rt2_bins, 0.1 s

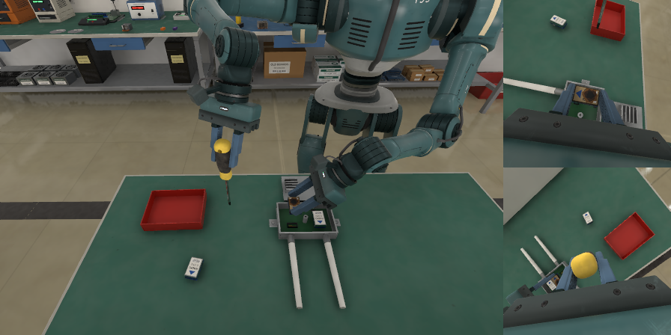R 566 -306 246, 35 -7 -93, -19 -98 1, 33. L 518 -150 95, 18 -65 -74, -96 -27 1, 45. Base. Camera 930 -140 591, -70 -21 -69, -27 96 -1

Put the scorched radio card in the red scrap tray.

0 128 128 128 128 128 128 255 128 128 128 128 128 128 175 128 128 128
